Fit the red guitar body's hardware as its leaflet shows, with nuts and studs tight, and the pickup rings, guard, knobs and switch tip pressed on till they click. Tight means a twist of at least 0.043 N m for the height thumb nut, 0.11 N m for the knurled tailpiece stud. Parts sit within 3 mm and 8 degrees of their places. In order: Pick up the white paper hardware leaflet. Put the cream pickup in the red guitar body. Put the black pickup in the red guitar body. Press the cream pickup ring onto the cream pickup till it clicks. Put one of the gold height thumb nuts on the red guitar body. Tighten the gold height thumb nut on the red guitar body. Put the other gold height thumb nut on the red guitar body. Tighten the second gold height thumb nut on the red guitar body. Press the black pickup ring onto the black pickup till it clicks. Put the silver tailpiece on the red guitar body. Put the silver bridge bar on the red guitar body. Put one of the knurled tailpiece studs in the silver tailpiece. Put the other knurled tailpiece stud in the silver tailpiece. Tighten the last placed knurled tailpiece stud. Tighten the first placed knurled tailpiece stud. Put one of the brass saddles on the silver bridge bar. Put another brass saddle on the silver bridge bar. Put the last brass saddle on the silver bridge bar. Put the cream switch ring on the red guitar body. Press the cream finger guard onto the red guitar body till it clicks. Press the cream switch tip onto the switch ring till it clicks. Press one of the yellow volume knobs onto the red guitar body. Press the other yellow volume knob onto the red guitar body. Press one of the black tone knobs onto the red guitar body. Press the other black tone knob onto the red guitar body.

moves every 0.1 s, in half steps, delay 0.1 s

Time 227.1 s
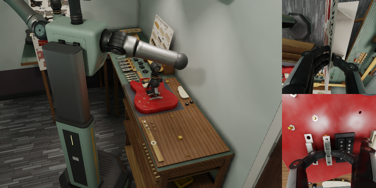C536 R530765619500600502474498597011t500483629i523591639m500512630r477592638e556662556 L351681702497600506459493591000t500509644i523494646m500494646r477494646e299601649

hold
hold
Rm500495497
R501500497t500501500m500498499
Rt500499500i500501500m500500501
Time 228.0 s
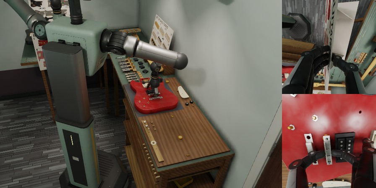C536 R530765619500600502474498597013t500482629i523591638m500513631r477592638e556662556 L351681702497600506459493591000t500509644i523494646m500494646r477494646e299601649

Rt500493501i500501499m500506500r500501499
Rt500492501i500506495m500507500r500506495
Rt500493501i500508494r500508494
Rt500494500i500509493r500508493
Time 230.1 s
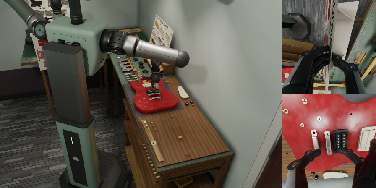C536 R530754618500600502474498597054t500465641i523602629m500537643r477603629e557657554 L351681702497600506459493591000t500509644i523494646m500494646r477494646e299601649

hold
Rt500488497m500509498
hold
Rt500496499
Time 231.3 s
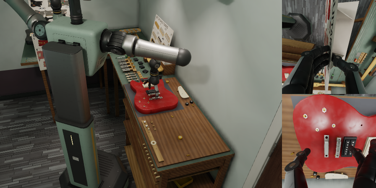C536 R527752606500600503462497592102t500440645i523602629m500559647r477603629e557649544 L351681702497600506459493591000t500509644i523494646m500494646r477494646e299601649

R480510429501478502500t500506499m500489500
R479510428501478502500t500507499m500489500
R480510429503478501500t500507499m500489500
R479510428501478502500t500508500m500489500
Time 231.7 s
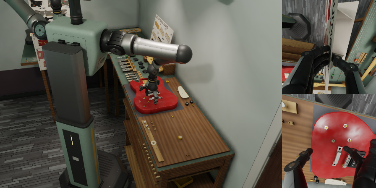C536 R522755591498600504446496584082t500446645i523602629m500546647r477603629e555640535 L351681702497600506459493591000t500509644i523494646m500494646r477494646e299601649

R479510428501480502500t500508500m500488500
R479510428502478503500t500509500m500488500
R479510428502478503500t500509500m500488500
R479510428501478502500t500509500m500488500
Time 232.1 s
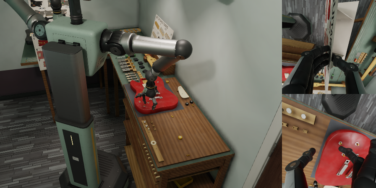C536 R518757575497600504433495574060t500455645i523602629m500532647r477603629e553631529 L351681702497600506459493591000t500509644i523494646m500494646r477494646e299601649

R479510428501478502500t500510500m500493500e489474483
R480510429502476503500t500511500m500495500
R480512432502474503500t500512500m500496500
R482516440501478502500t500512500
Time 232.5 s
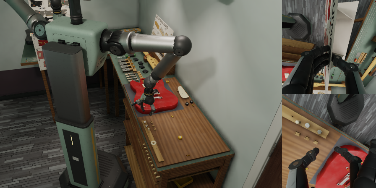C536 R514760560495600505422493562039t500465645i523602629m500522647r477603629e550624526 L351681702497600506459493591000t500509644i523494646m500494646r477494646e299601649

R487520458t500506500
R494518476t500503499i500498502m500493498r500498502
R498508489t500502500i500501500m500499500r500500499
Rt500505500m500501500r500500499
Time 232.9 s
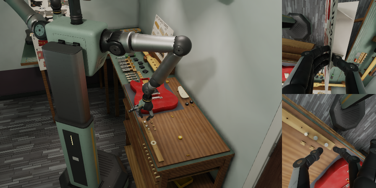C536 R511763551493600504416492554027t500475645i523602629m500519647r477603629e551625526 L351681702497600506459493591000t500509644i523494646m500494646r477494646e299601649

Rt500502500i500499500m500499500r500500499
Ri500499500m500502500r500501499
R499500496t500502500i500501499r500501500
R505504492i500504496r500499501
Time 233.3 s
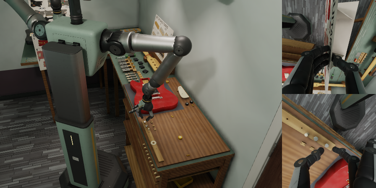C536 R511764550493600504416492554022t500477645i523599632m500517646r477602629e551626526 L351681702497600506459493591000t500509644i523494646m500494646r477494646e299601649

R505510492i500504496r500500501
R502514496
R499518498t500501500
R499520498
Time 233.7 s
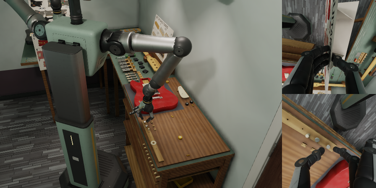C536 R512765549493600504416492554022t500479645i523599632m500519646r477602629e551627527 L351681702497600506459493591000t500509644i523494646m500494646r477494646e299601649

R499518498
R499514498i500504496
R499510498
hold
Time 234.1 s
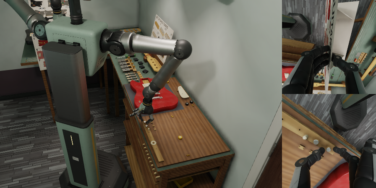C536 R512769550493600504416492554022t500480645i523598633m500519646r477603629e552631528 L351681702497600506459493591000t500509644i523494646m500494646r477494646e299601649

R501500497
Ri500504496
hold
hold
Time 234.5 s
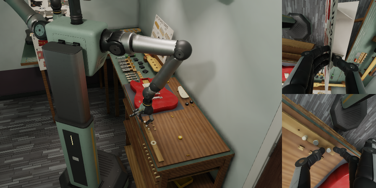C536 R512770549494600504416492554021t500480645i523598633m500519646r477603629e552632528 L351681702497600506459493591000t500509644i523494646m500494646r477494646e299601649

hold
R501500497i500506494
Rt500499501
Ri500504496
Ri500504496
hold
Rt500502500i500504496m500499500
Rt500505500m500496500
Rt500505500
Rt500505500m500496500
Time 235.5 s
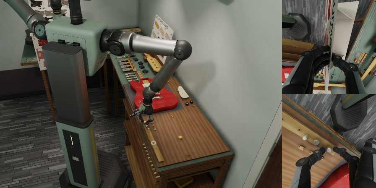C536 R512770549494600504416492554020t500481645i523598633m500518646r477603629e552632528 L351681702497600506459493591000t500509644i523494646m500494646r477494646e299601649

Rt500505500m500496500
Rt500503500m500495500
Rt500503499i500504497m500495498r500499501
Rt500508496i500501499m500488494r500496503
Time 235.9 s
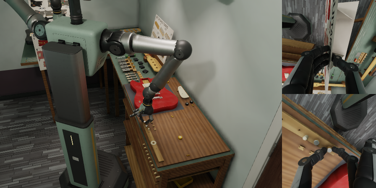C536 R512770549494600504416492554012t500486645i523598633m500515647r477603629e552632528 L351681702497600506459493591000t500509644i523494646m500494646r477494646e299601649

Rt500512494i500497502m500481491r500494505
Rt500512494i500494505m500482492r500494505
R499498498t500512495i500494505m500482492r500494505
R499492498i500493505r500494505
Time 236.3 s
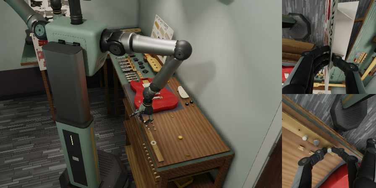C536 R512770549494600504416492554009t500487644i523597634m500513646r477597634e552632528 L351681702497600506459493591000t500509644i523494646m500494646r477494646e299601649

R499484498r500493505
R499476498
R499470498i500495503
R499466498i500495503r500497502
